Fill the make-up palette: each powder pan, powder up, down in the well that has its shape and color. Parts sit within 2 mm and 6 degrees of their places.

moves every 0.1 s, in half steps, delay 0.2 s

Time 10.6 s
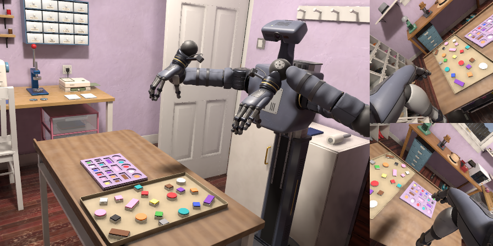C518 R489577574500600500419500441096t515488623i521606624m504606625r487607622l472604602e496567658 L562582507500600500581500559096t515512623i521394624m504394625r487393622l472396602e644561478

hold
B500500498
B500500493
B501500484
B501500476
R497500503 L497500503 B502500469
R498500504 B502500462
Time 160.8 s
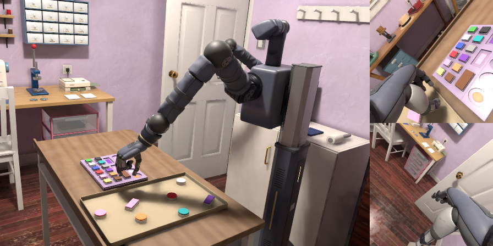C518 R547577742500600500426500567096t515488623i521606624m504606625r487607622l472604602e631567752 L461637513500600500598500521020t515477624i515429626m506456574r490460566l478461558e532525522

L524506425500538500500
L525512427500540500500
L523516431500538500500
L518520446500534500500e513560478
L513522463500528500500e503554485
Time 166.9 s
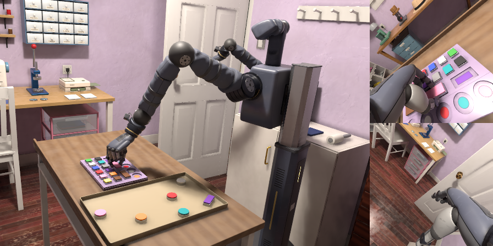C518 R547577741500600500426500567096t515488623i521606624m504606625r487607622l472604602e631567752 L443646550500600500580500560012t515473624i516437625m506455563r489457556l478458551e501530547

Lt502491498i501508498
L502498499t500497499i500503499
Lt500501500i500499500
L500496500t500502500i500498500e498494510
L500492500t500503500i500497500
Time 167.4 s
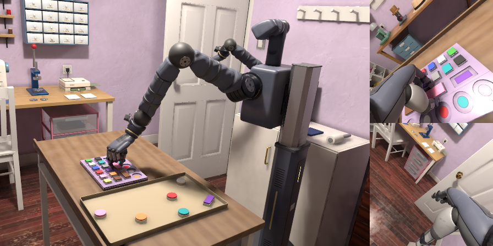C518 R547577742500600500426500567096t515488623i521606624m504606625r487607622l472604602e631567752 L443647550500600500580500560013t515473624i516436625m506455563r489457556l478458551e501531547

L500486500t500504500i500496500
L501474502t500508500i500490500m500501504r500502503l500501501
L504466499m500502507r500502506l501502505
L524468488500496500500m500502508r500501505l501501504
L549478475500492500500m500500506l501501506
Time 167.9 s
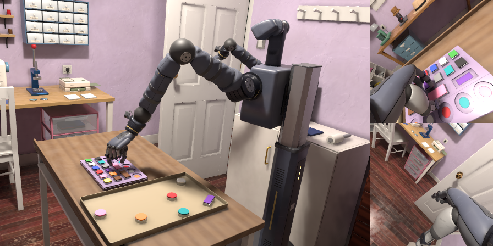C518 R547577742500600500426500567096t515488623i521606624m504606625r487607622l472604602e631567752 L443643551500600500580500559024t515480624i516428625m506456565r490459557l478459552e502527549

L573486463500488500500m500500504r500499504e531468484
L587490454499484498500i500499500l501501503e537468482
L592492452499484498500r500500502l500500502e540472477
L595494452500484500500m500500501r500500502l500500501e541476474
L594496450500486500500r500501501l500500501e547482463
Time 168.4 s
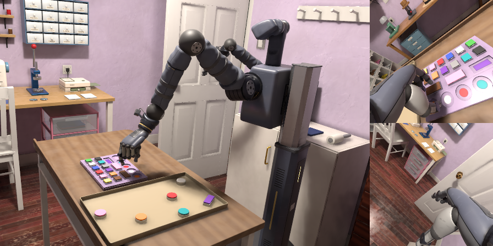C518 R547577741500600500426500567096t515488623i521606624m504606625r487607622l472604602e631567752 L460638542500600500574500567028t515483624i516424625m506457573r490459564l479461559e510519546

L592498452500486500500r500501501e555490454
L592500452499484498500e566498445
L594500450499484498500e573500444
L595502452500484497500e575500450
L594502450500484500500e572498461
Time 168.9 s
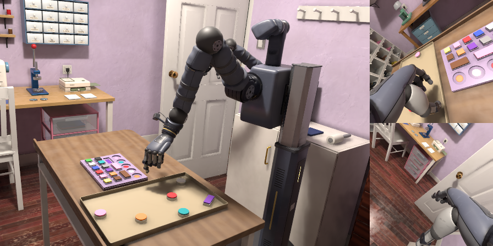C518 R547577742500600500426500567096t515488623i521606624m504606625r487607622l472604602e631567752 L485637528500600500564501577028t515483624i516423625m506457574r490460566l478461560e524515535

L594504450500486500500e559496474
L595504452499486498500e553494482
L594506453499484498500e552496485
L592508452499484498500e554498486
L594510450500484497500e555502485
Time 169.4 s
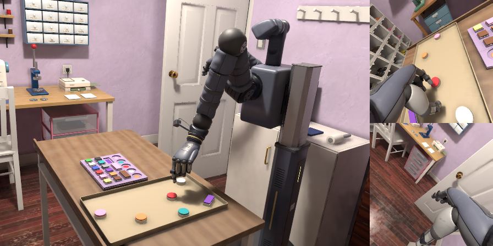C518 R547577742500600500426500567096t515488623i521606624m504606625r487607622l472604602e631567752 L511638515499600500552500585028t515483624i516423625m506457574r490460566l478461560e543514525

L591512453500484497500e557506484
L576518460500488500500e546512483
L555520469500490500500e531518484
L528520484
L509516495
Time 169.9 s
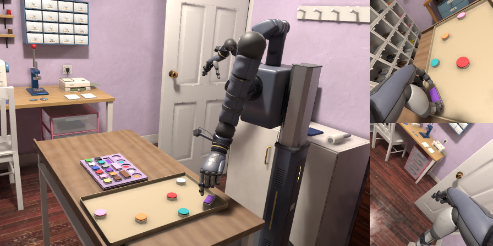C518 R548577741500600500426500567096t515488623i521606624m504606625r487607622l472604602e631567752 L534642503500600500541500591028t515483624i516423625m506457574r490460566l478461560e558516520

hold
L500502500
hold
hold
L500502500t500505500i500495500
L500504500t500510500i500490500
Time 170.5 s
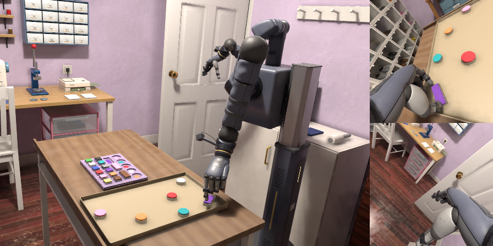C518 R548577742500600500426500567096t515488623i521606624m504606625r487607622l472604602e631567752 L536644502500600500539500592028t515483624i516423625m506457574r490460566l478461560e560519518

hold
L501502502
L501504502
L500506500
L500512500
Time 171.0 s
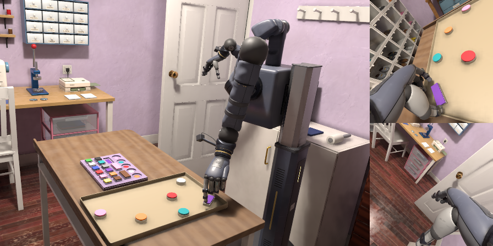C518 R547577742500600500426500567096t515488623i521606624m504606625r487607622l472604602e631567752 L536645502500600500539500592043t515493624i516414625m506457574r490460566l478461560e560520517

L500516500
L500516500
L500510500
L500506500
L502502499
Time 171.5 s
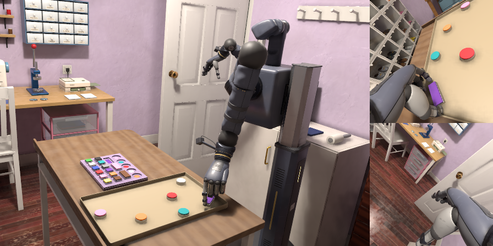C518 R547577741500600500426500567096t515488623i521606624m504606625r487607622l472604602e631567752 L536649502500600500539500592043t515493624i516413625m506457574r490460566l478461560e559523515

hold
hold
Lt499494500i499505500
Lt499493500i499506500
hold
Lt500501500i500501500
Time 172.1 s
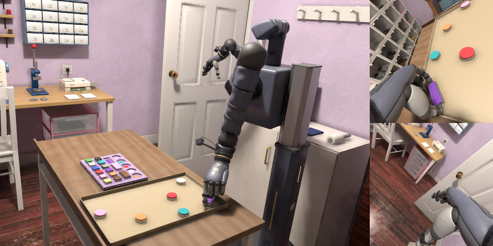C518 R547577742500600500426500567096t515488623i521606624m504606625r487607622l472604602e631567752 L536649502500600500539500592039t515490624i515416625m506457574r490460566l478461560e559524515

Lt501497500i501505500m500500499l501500499
Lt501492500i501510500m500500497r500500497l501500497
L500496500t501488499i501512499
L500482500m500500497r500500497l501500497
L497470503500502500500t500487499i501512499m500500497r500500497l501500498
L483468511500512500500m500500497l500500498
L468472521500524500500m500500497r500500497l500500498
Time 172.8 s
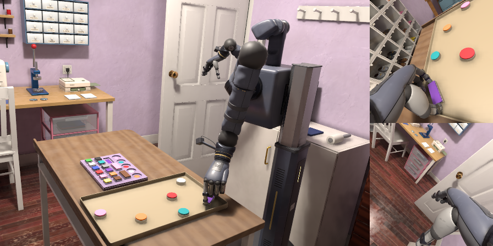C518 R547577741500600500426500567096t515488623i521606624m504606625r487607622l472604602e631567752 L536647502500600500539500592035t515488624i515420625m506457571r490460563l479461557e560522516

L450480531500532500500t501487499m500500497l500500498e483482514
L437484537500536500500m500500497r500499497l500499498e476486512
L432488541500540500500e475490511
L434488542500540500500m500499497r500499498l500499498
L434490542501538502500
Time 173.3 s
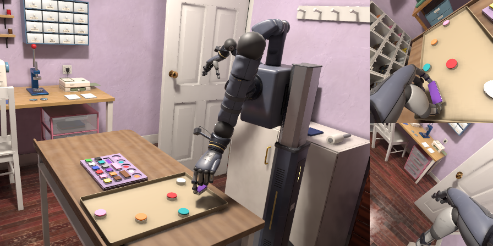C518 R548577742500600500426500567096t515488623i521606624m504606625r487607622l472604602e631567752 L526641508501600500558500581034t515487624i515419626m506457566r490460559l479460553e557516520

L431492542501538502500
L431494542500538500500m500499499r500499499l500499499
L431496542500540500500e470502504
L432496541501540502500e471504503
L432496541501538502500r500498499
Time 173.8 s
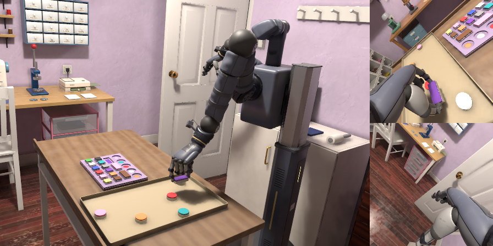C518 R548577742500600500426500567096t515488623i521606624m504606625r487607622l472604602e631567752 L507638520501600500584499555035t515487624i515419626m506455563r490459557l478459551e550515522

L434496542501538502500
L431496542501538502500
L431498542498538501500
L432498541498538501500
L432498544501540502500
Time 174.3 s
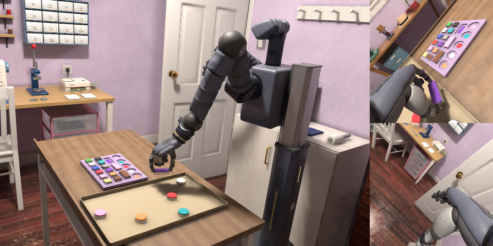C518 R548577742500600500426500567096t515488623i521606624m504606625r487607622l472604602e631567752 L489637531501600500598499520035t515487624i515419626m506455563r490457556l478458551e542517523

L434498542501540502500
L432500541501538502500
L431500542500538500500
L431500542500538500500
L431500542500538500500
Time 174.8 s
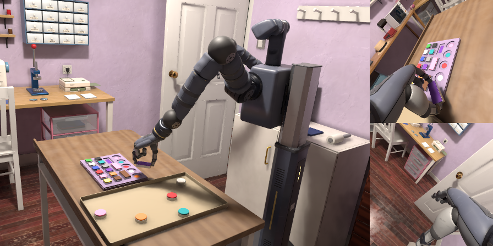C518 R548577742500600500426500567096t515488623i521606624m504606625r487607622l472604602e631567752 L470637543500600500599500484035t515487624i515419626m506455563r490457556l478458551e534522523

L434502542501538502500
L434502542501538502500
L431502542501538502500e465560495
L431504542500538500500e463568497
L432506544500538500500e459574503
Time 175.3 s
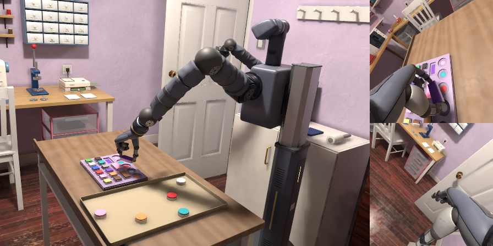C518 R548577742500600500426500567096t515488623i521606624m504606625r487607622l472604602e631567752 L452638554500600500586500449035t515487624i515419626m506455563r490457556l478458551e523533523

L435508541500538500500e456578510
L446510535501534502500e462572514
L459510526501526502500
L477514514500514500500
L493514504
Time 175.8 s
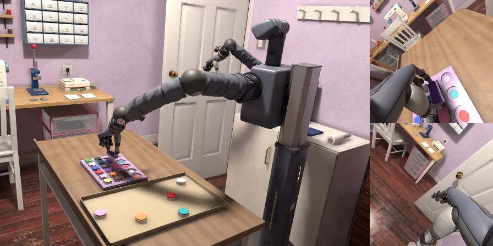C518 R547577742500600500426500567096t515488623i521606624m504606625r487607622l472604602e631567752 L434640565500600500563500423035t515487624i515419626m506455563r490457556l478458551e512552525

L500510500
L502506499
hold
L501500502
hold
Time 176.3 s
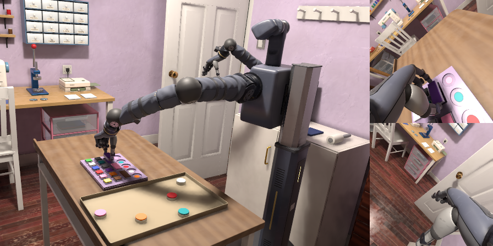C518 R547577742500600500426500567096t515488623i521606624m504606625r487607622l472604602e631567752 L431643567500600500558499419035t515487624i515419626m506455563r490457556l478458551e510558526

hold
L498506501
L497514500
L498514501
L500512500
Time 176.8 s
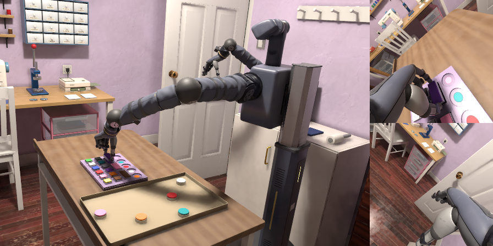C518 R548577742500600500426500567096t515488623i521606624m504606625r487607622l472604602e631567752 L431644567500600500559500419035t515487624i515419626m506455563r490457556l478458551e510559526

L500510500
L500508500
L500504500
hold
hold
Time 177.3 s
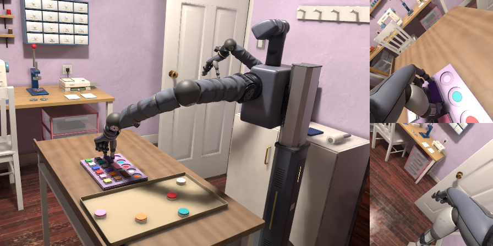C518 R548577742500600500426500567096t515488623i521606624m504606625r487607622l472604602e631567752 L431647567500600500559500419035t515487624i515419626m506455563r490457556l478458551e509561527

L500502500
Lt501491499i501509499
Lt500497500i500503500
L500500500t500501500i500499500
L500498500t500502500i500498500
L500496500t500503500i500497500
L500492500t500504500i500496500
L500486500t500504500m500501505r500502504l501502504
L500474500m500502507l500501503
L502464496500498500500t500501500m500502507r500502507l501502506
L515468474500492500500m500500506r500500504l500500503
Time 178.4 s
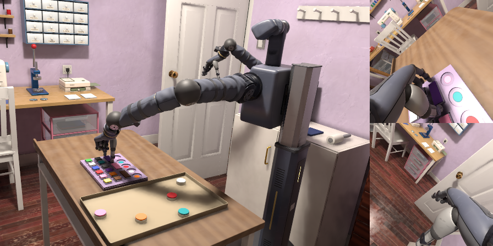C518 R547577742500600500426500567096t515488623i521606624m504606625r487607622l472604602e631567752 L431645567500600500559499419043t515492624i515414625m506455564r490457556l478459552e509560526

L527478449500484500500m500500504r500500504l500500503
L538486424500476500500m500499503l500500502
L545490408500472500500m500500502r500500502l501501503
L550492401500470500500r500500502l501500501
L550494401500470500500l500500501e555470472
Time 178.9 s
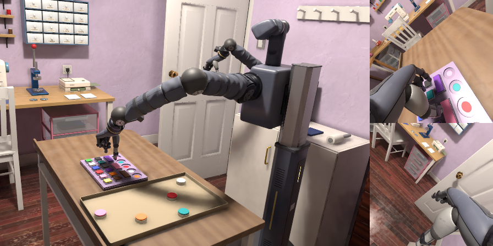C518 R547577742500600500426500567096t515488623i521606624m504606625r487607622l472604602e631567752 L436639557500600500567500426043t515493624i515414625m506457573r490459564l478460558e515548523

L550496401500470500500r500501501
L550500401500470500500
L549500399500470500500
L549500402499472498500
L549500402499470498500
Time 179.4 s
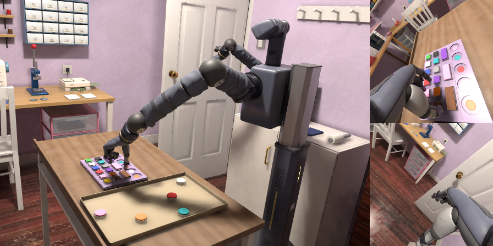C518 R547577742500600500426500567096t515488623i521606624m504606625r487607622l472604602e631567752 L449637530499600500586500448043t515493624i515414625m506457574r490460566l478461559e530539516

L550502401500470500500
L550504401500470500500
L550504401499470498500e540508485
L549504402499470498500
L549506402500470500500
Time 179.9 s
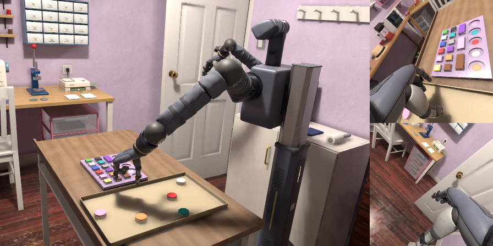C518 R547577742500600500426500567096t515488623i521606624m504606625r487607622l472604602e631567752 L463638503500600500597500474043t515493624i515414625m506457574r490460566l478461559e542538512

L549510402500470500500
L547514406500472500500
L538518421499476498500
L528520440497482500500
L516520469498490501500
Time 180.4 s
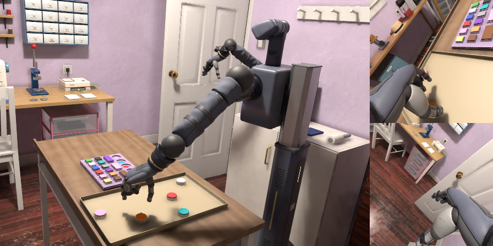C518 R548577742500600500426500567096t515488623i521606624m504606625r487607622l472604602e631567752 L476640476500600501600500502043t515493624i515414625m506457574r490460566l478461559e551543508

L505516491500496500500
L500508500
L498502501
hold
hold
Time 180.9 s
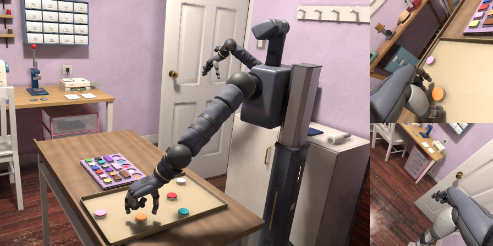C518 R547577742500600500426500567096t515488623i521606624m504606625r487607622l472604602e631567752 L480645468500600500599500511043t515493624i515414625m506457574r490460566l478461559e551547507

Lt500497500i500504500
L500502500t500490500
L500504500t500491500i500505500
L500506500t500497500i500505500
L500512500t500498500i500505500
L500520500i500503500
L498518501t501493499i501507499m500500498r500500498l501500498
